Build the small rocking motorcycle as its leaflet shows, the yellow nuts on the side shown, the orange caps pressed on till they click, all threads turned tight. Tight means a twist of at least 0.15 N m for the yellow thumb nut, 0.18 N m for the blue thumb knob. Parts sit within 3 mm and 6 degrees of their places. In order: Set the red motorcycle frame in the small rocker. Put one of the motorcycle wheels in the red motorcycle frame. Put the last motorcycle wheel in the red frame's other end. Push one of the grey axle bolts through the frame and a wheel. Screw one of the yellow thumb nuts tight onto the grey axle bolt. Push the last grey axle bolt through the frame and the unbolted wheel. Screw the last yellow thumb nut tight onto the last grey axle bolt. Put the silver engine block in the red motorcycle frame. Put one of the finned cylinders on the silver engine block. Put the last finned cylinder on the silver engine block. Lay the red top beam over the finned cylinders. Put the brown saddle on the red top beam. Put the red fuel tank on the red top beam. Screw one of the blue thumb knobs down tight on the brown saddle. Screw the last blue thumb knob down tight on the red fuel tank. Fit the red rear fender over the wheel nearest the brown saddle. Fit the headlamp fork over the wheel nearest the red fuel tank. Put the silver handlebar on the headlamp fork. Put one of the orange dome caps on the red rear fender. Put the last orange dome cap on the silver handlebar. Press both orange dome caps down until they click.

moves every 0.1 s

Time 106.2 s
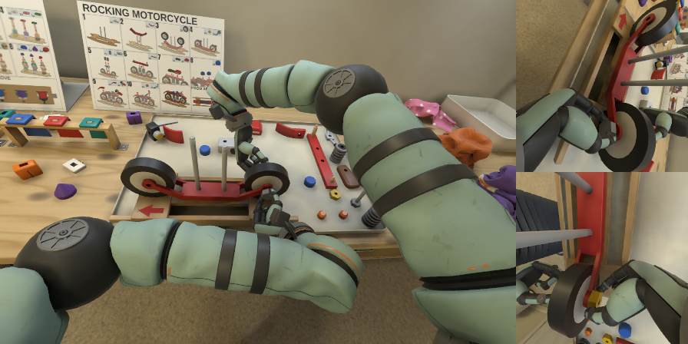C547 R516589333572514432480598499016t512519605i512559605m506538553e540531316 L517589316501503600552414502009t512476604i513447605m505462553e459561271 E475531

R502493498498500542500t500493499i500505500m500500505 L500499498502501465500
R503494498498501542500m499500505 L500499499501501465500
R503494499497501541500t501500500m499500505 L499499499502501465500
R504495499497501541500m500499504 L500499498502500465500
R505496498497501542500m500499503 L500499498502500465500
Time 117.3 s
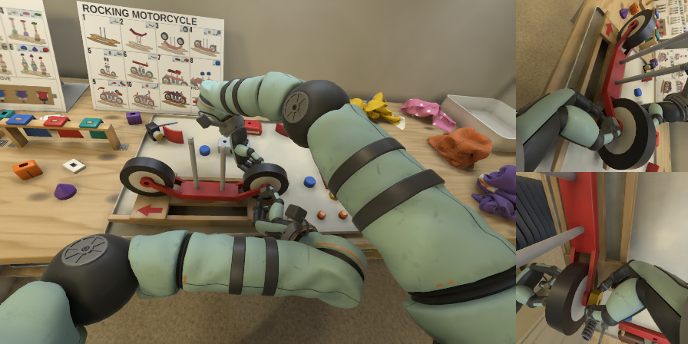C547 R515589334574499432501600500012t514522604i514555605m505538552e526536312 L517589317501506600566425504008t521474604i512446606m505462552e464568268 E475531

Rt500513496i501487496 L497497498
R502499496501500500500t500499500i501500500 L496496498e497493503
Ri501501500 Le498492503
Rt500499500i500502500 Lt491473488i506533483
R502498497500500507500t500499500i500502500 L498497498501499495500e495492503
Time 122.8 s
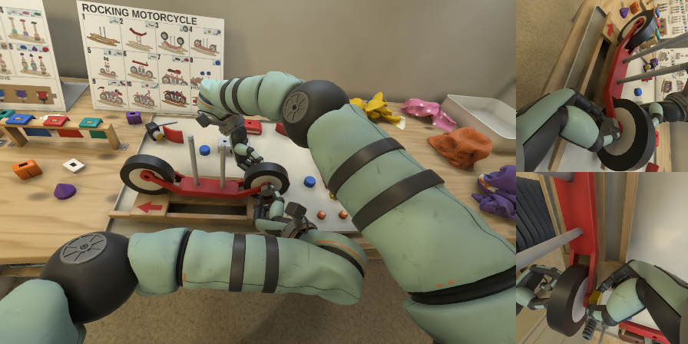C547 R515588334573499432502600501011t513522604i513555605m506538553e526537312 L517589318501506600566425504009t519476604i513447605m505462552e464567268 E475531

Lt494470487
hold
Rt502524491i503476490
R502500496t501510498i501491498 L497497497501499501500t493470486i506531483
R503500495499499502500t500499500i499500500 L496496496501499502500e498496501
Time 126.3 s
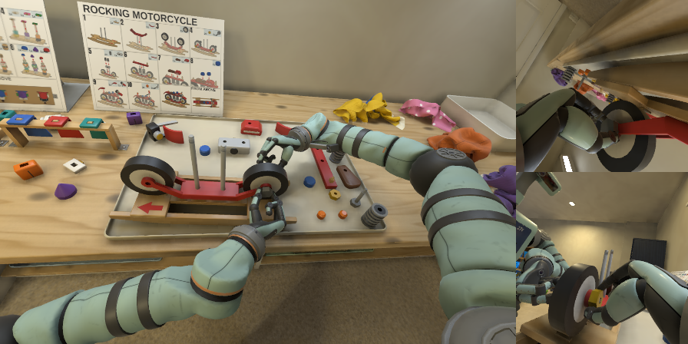C547 R517588334460554426422437497017t513519605i513562606m506537562e589558311 L517589318497492600407464495010t514478604i514448605m505462552e430597252 E475531

Rt500504500
R499498499500500499500t500505500 L500500500500500502500
R499498499501500495500t500505500 L499500499499500511500
R499497499501500489500t500501499i500497499 L499499500498500521500
R498497499501500484500t501509497i501489498m500500499 L499499500498500531500
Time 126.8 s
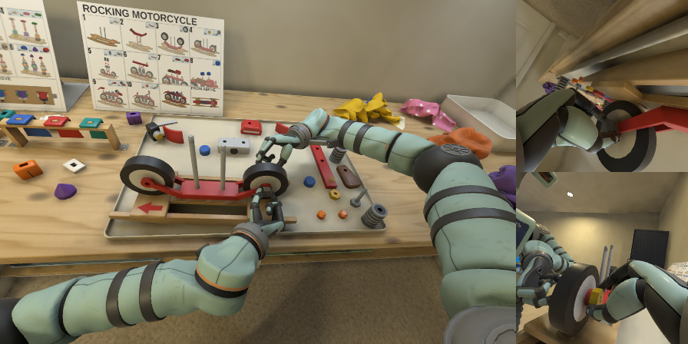C547 R517588334467559426415447496013t513523605i513561605m506537562e589556311 L517589318499492600417444495010t515477604i514448605m505462552e430592256 E475531

R497497499501500481500t502519493i502479494m500500497 L499499499497500538500
R497496499501500479500t503529487i504471488 L499499499497500541500t502468486
R498497499502500479500t503529487i504471488m500500497 L499498499497499541500
R498497499502500479500t503529487m500500497 L498498499497499541500
R497497499502500479500 L499497499497499542500
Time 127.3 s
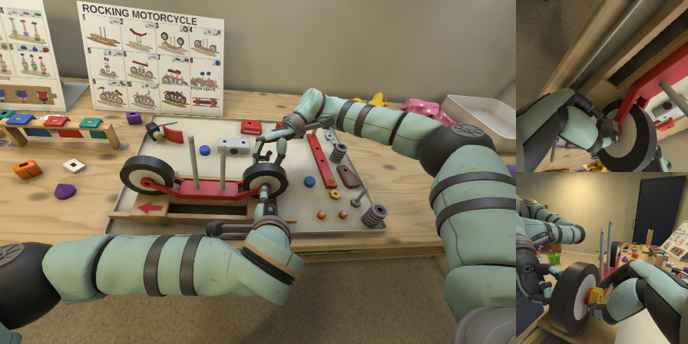C547 R517588334492568427401484496010t513525604i515559605m506537558e587547313 L517589318503497600481402498010t515477604i513448605m505462552e441574267 E475531

R497497498502500479500i503471488m500500497 L499497499497499541500
R498497498502499479500e484484506 L499497499497499541500e533487504
R497498498501499479500 L499496499497499541500e534494500
R497498498501500480500m500500498 L500496499498499539500e531496498
R498499498502500484500 L500497498498500532500
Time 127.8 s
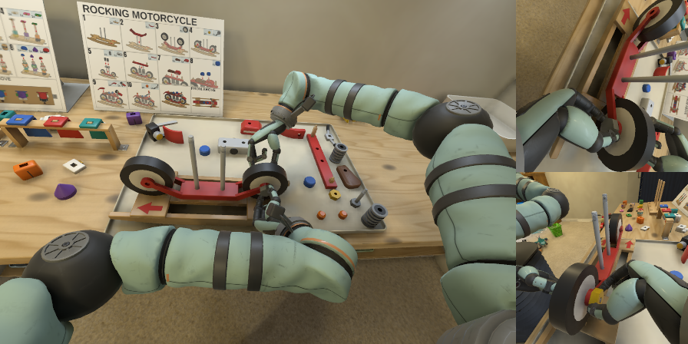C547 R516587334518568429403522496010t512525604i513558605m506537555e580539315 L517589318502504600554416503009t517476604i513447605m505462552e459568269 E475531

R499500498502499488500 L499497499499500523500e517504496
R499500498501499493500t504529487m500501498 L499498499500499512500
Lt496470486i506529485
hold
L498497498501500500500
Lt494470486i506530484
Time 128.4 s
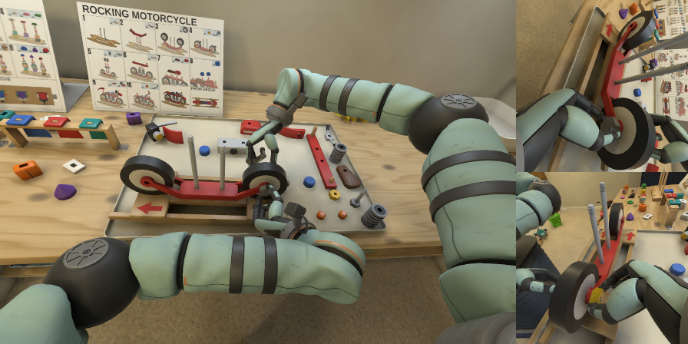C547 R516588334525566429405530495010t513525604i512558605m506538553e577537316 L517589318501506600566425504008t520476604i513447605m505462552e463570268 E475531

hold
R499498498500500499500
R499499498501500493500 Lt493471486
R498499497501500486500
R497500497501500480500
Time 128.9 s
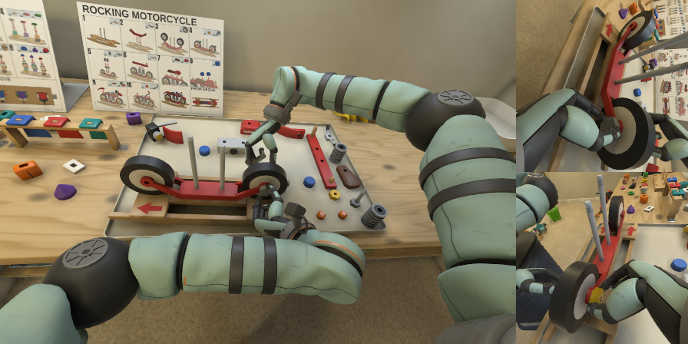C547 R516588334531564430409540496010t513525604i512558605m506538553e574536316 L517589318501506600566425504008t519476604i513447605m505462552e463570268 E475531

R497500497502500475500
R496501498502500473500 Lt492471487
R497501498502500473500
R497502498502499473500
R498502497502499472500
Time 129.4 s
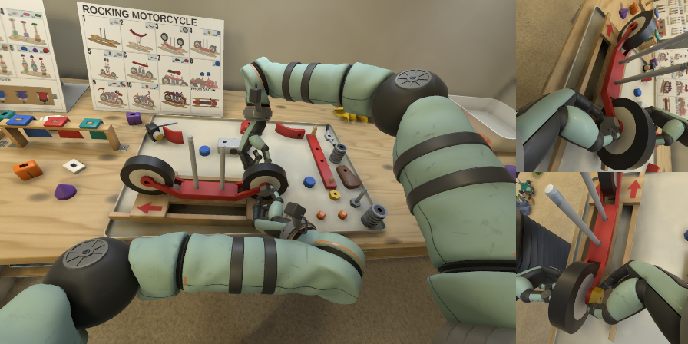C547 R515588334556546431435576497010t513525604i513558605m506538553e556531318 L517589318501506600566425504009t518476604i513447605m505462552e463570268 E475531

R498502498502499472500 Lt492471486i506531483
R498502498502499473500
R499503498502499473500t502529487
R500503498502500474500 L498497499
R500502498502500478500 Lt492471487
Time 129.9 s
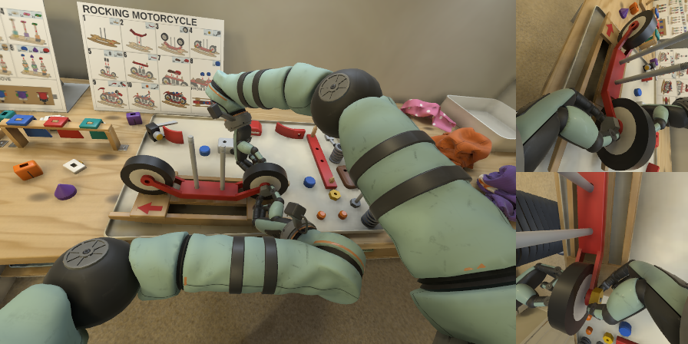C547 R515589334572513432481598499010t513525604i513558605m506538553e533534315 L517589318501506600566425504009t517476604i513447605m505462552e464570268 E475531

R500501498502499484500
R501500498501499492500
hold
hold
R501498497500500500500 Lt492470486i506532483
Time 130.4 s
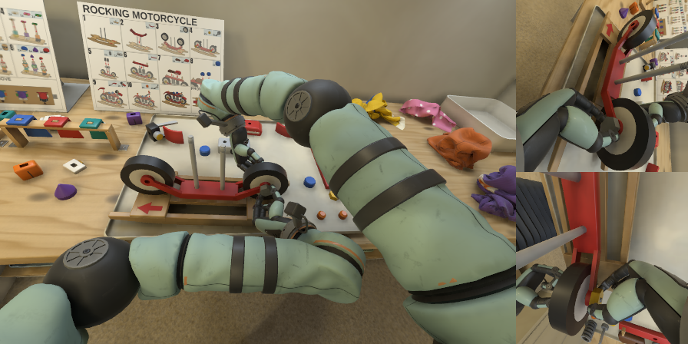C547 R515589334573500432500600501010t512525604i513558605m506538553e526536312 L517589319501506600566425504009t516476604i513447605m505462552e464569268 E475531

hold
hold
hold
R500498497
hold
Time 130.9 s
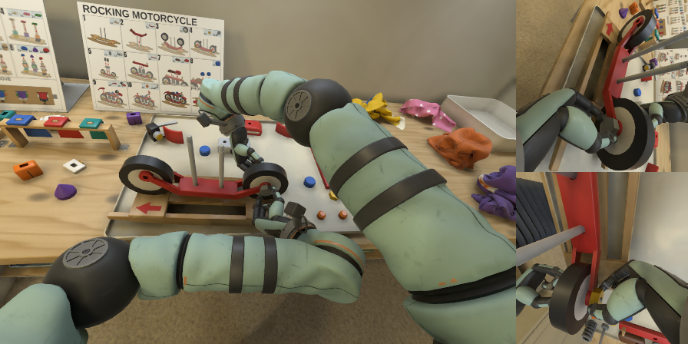C547 R515588334573500432500600501010t512525604i513558605m506538553e526536312 L517589319501506600566425504009t512476604i513447606m505462552e464569268 E475531

hold
hold
Rt503526489i504474490
Rt501513496i502488497
Rt500499500i499500500
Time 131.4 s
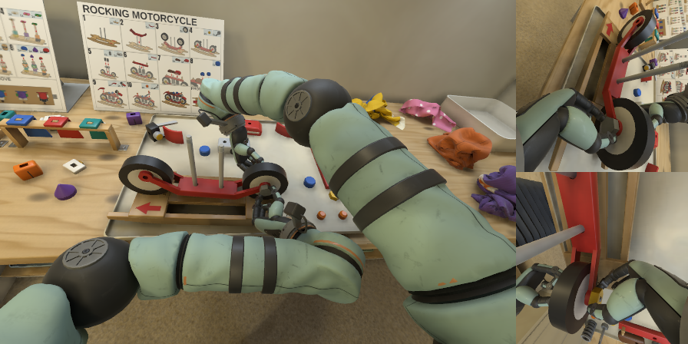C547 R515588334573500432500600501011t512525604i517558605m506538553e526536312 L517589319501506600566425504009t511476604i513447606m505462552e464569268 E475531

Ri497501500
Rt500499500i499502500
Rt500499500i499502500 Lt498471487
Rt500497500i499503500
Rt500491500i499506500m500499504
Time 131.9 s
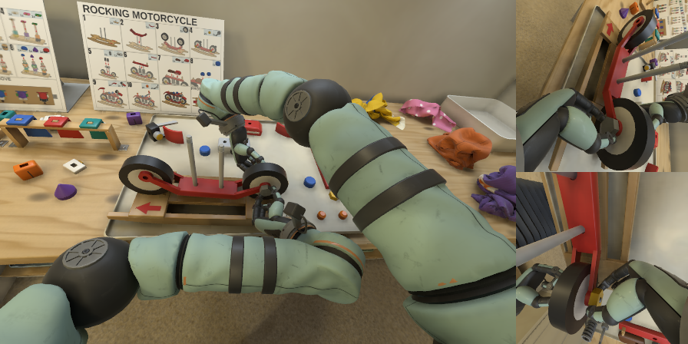C547 R515588334573500432500600500015t512522604i513561605m506538553e526536312 L517589319501506600566425504009t511476604i513447606m505462552e464570268 E475531

Ri500505500m500500505
Rt501495500i500502500m500500506
Ri500499500m500500505
Ri500498500m500499504
Rm500499503
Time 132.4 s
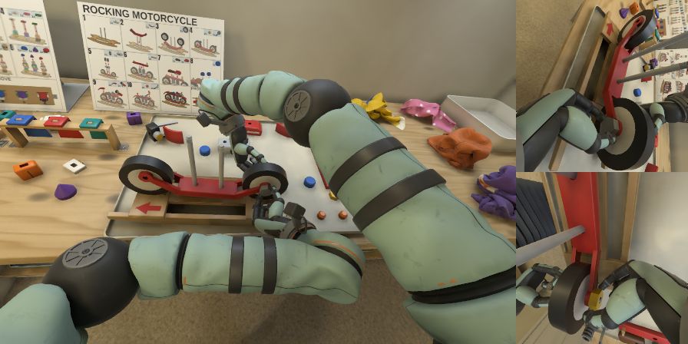C547 R515588334573500432500600500024t513514604i513565605m506537560e526536312 L517589319501505600566425504009t510476604i513447606m505462552e464569268 E475531

hold
Lt500471487
hold
Rm500500501
hold
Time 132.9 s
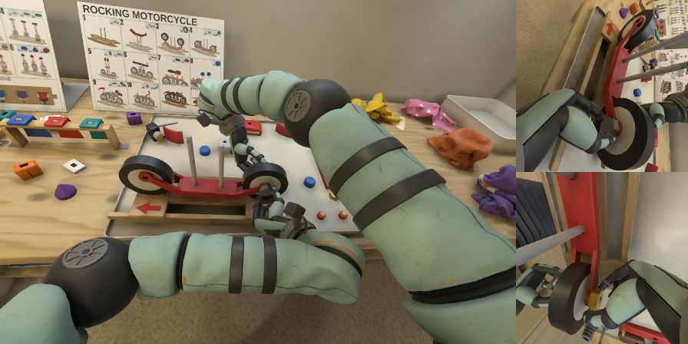C547 R515588334573500432500600500023t513514604i513564605m506536562e526536312 L517589319501505600566425504009t511476604i513447606m505462552e464570268 E475531

R502498496
R503498495
hold
hold
hold
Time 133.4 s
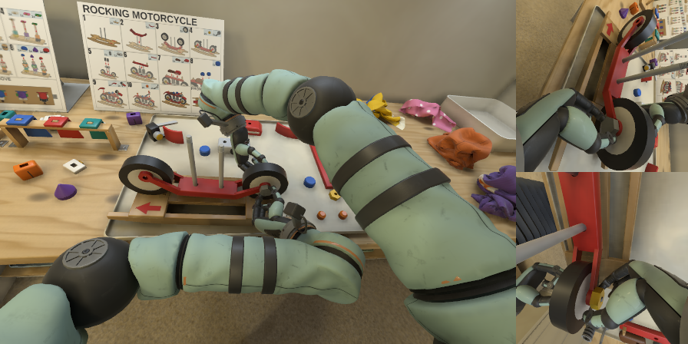C547 R515588333573500432500600500023t513514604i513564605m506536563e527535313 L517589319501505600566425504009t511476604i513447606m505462552e464570268 E475531

R500499497500499501500
R501500498500499509500
R503501498500500520500
R503498498499500532500
R502495498498500541500
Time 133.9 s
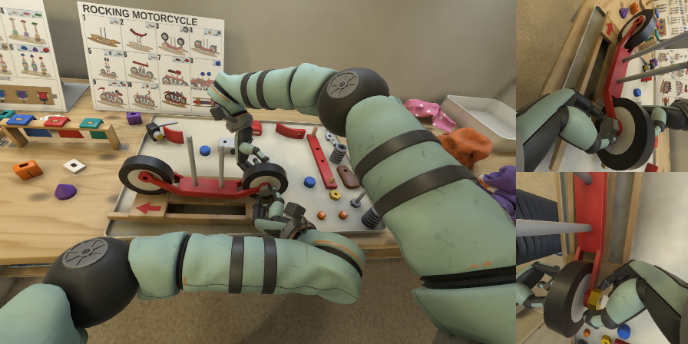C547 R516590333571521433471596499023t513514604i513564605m506536563e542532316 L517589319501505600566425504009t511476604i513447606m505462552e464569268 E475531

R502493498497501545500 Lt501471487i506532483
R503493498497501545500
R504493499497501545500
R505495499497501545500
R505496498497500545500
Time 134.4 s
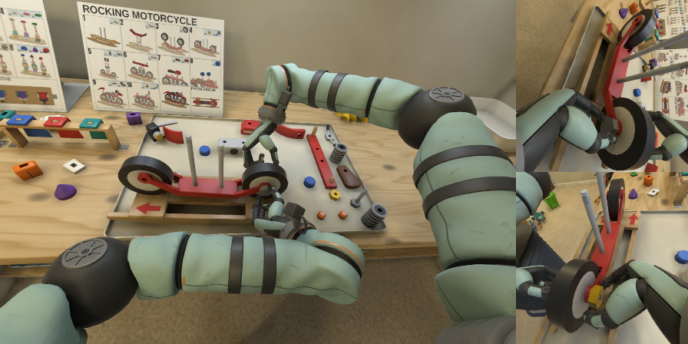C547 R516589334533564431409541495023t513514604i512564605m506536563e574537316 L517589318501505600566425503009t511476604i513447606m505462552e463570268 E475531

R505497497497500545500
R505497497496500545500
R505498498497500544500
R504500498497500537500i502500500
R504501498497500528500i502498500 Lt503471487i506531483
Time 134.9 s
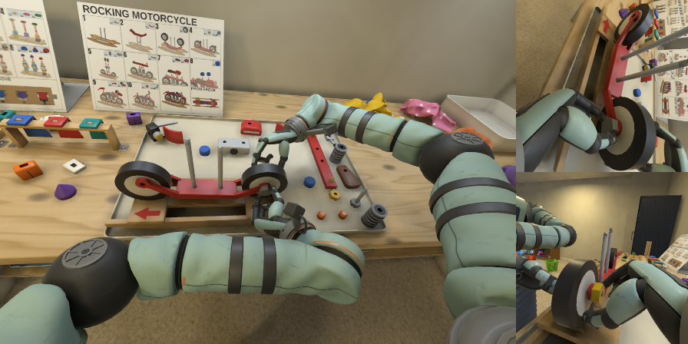C547 R517588334478566428407464495024t513514604i512566605m506536563e589551312 L517589319501505600566425504009t510476604i513447606m505462552e463570268 E475531

R502500498499500515500
R501499498500500505500i501496500
Ri500495500
R500499498
Rt500503500i500499500
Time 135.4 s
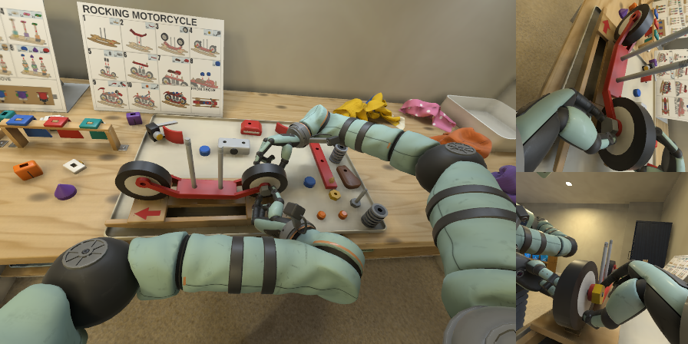C547 R517589334469561427413451495025t513514604i513567606m506536563e590555311 L517589319501505600566425504009t510476604i513447605m505462552e463570268 E475531

R500498498499499500500t500505500i500500499
R499497498498499500500i500501500
Rt500504500
Rt500504500
hold
R499498498500500499500t500503500
